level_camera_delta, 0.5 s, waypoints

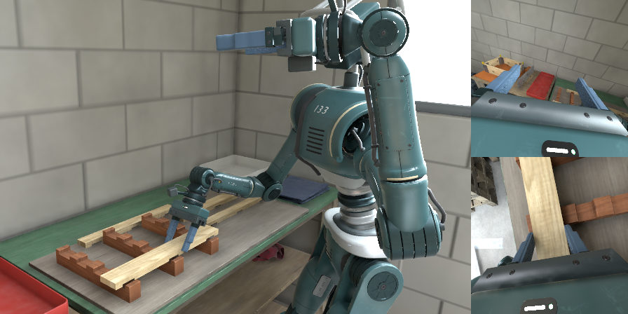R -148 561 1103, -31 85 -43, -81 0 58, 58. L 7 0 661, -93 12 35, 36 5 93, 110. Base. Camera 637, 1 26 97, 100 -4 0

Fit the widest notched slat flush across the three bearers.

R503503505499501501486 L500500500 B500500500
